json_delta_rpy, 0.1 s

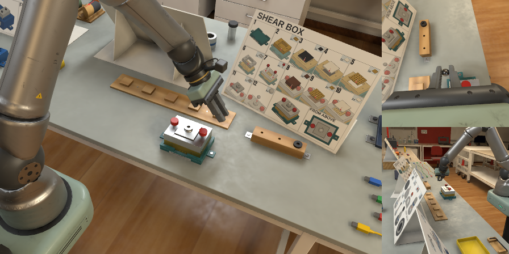R 473 -287 124, 0 -61 -79, -100 1 0, 16. Base. Camera -204 -481 802, 63 27 -73, 43 -90 5

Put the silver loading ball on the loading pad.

{"arm": {"position": {"x": -10.5, "y": 21.1, "z": 0.9}, "rotation": {"roll": -0.4, "pitch": -0.2, "yaw": 0.5}, "grip": 0.00}}
